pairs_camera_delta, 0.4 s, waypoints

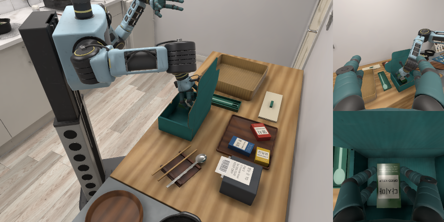R 126 -39 1064, 40 82 41, -47 57 -68, 47, tips 19 -32 131, 19 31 131, -19 33 131, -19 -33 131. L 19 -490 1081, 62 56 -55, -78 44 -45, 112, tips 19 66 131, 19 -66 131, -19 -66 131, -19 66 131. Base. Camera 730, 0 -76 -65

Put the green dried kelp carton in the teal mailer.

R: position x=+1 y=+30 z=+24 rotation rx=+0.2 ry=+0.0 rz=-0.1 thumb thumb_x=+0 thumb_y=+0 thumb_z=+0 index index_x=+0 index_y=+0 index_z=+0 middle middle_x=+0 middle_y=-14 middle_z=-2 ring ring_x=+0 ring_y=+14 ring_z=-3 | L: position x=+0 y=+0 z=+0 rotation rx=+0.1 ry=+0.1 rz=-0.1 | base forward=+0 left=+0 turn_left=+0.0
